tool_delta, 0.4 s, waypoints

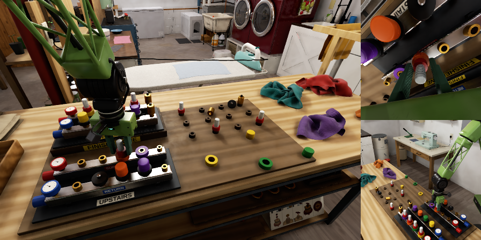R -183 427 419, 0 100 0, -100 0 8, 39. Base. Camera 1367, 0 59 81, 100 0 0

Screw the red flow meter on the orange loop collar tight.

R500500500500500423500 B500500500
